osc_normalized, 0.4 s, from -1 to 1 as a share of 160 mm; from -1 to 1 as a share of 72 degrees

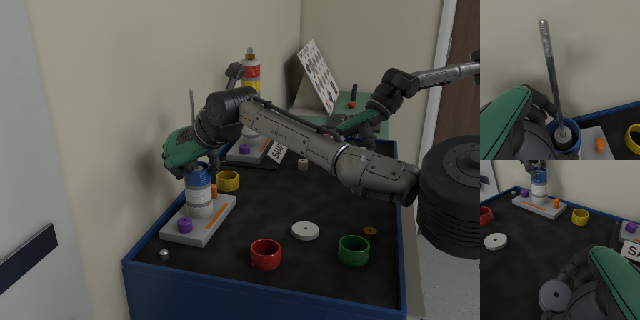R 411 -136 56, -6 50 -86, 99 12 0, 29, tips 16 16 124, 15 74 125, 7 44 63, -10 42 57, -22 42 51. L 689 59 117, 3 -50 -87, -100 -6 0, 32, tips 16 -14 125, 15 -76 126, 6 -45 63, -10 -43 56, -22 -41 51. Base. Camera 399 733 461, 26 -87 -41, -96 -28 -3

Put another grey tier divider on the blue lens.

[0.396, 0.175, 0.397, -0.006, -0.006, -0.036, 0.72, 0.000, 0.000, 0.000, 0.000, 0.000, 0.000, 0.000, 0.000, 0.000, 0.000, 0.000, 0.000, 0.000, 0.000, 0.000, -0.007, 0.066, 0.017, 0.001, 0.000, -0.013, -0.03, -0.007, 0.067, 0.000, -0.001, -0.095, 0.000, 0.000, 0.009, 0.052, 0.002, 0.011, 0.026, -0.002, 0.004, 0.025, 0.000, 0.000, 0.000]
